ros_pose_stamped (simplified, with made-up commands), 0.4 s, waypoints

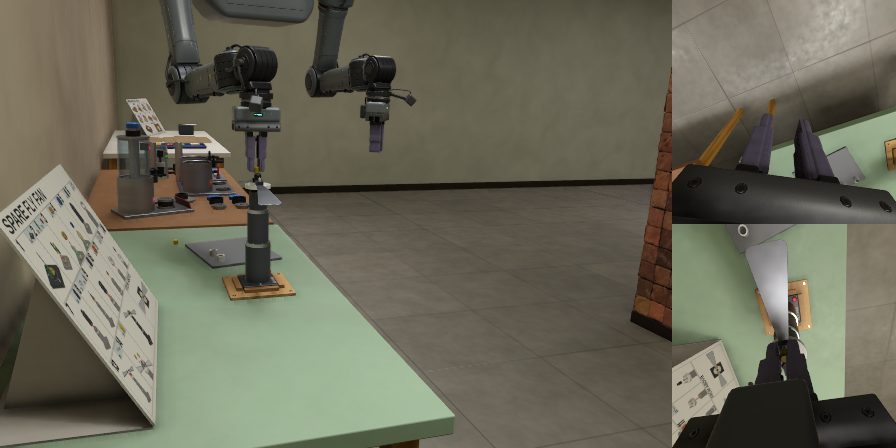R 473 -172 266, 0 0 -100, 17 99 0, 11. L 264 257 274, -1 0 -100, 74 -67 0, 27. Base. Camera 1653 -607 438, -86 46 -23, 47 88 3
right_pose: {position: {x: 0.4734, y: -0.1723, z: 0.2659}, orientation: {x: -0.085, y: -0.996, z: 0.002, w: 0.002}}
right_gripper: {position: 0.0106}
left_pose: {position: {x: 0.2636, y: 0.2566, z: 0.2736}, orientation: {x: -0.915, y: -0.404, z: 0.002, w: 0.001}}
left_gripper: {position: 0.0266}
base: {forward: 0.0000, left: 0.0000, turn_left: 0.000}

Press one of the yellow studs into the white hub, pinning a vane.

right_pose: {position: {x: 0.4714, y: -0.1730, z: 0.2487}, orientation: {x: -0.089, y: -0.996, z: 0.000, w: 0.000}}
right_gripper: {position: 0.0003}
left_pose: {position: {x: 0.2638, y: 0.2567, z: 0.2736}, orientation: {x: -0.914, y: -0.406, z: 0.001, w: 0.000}}
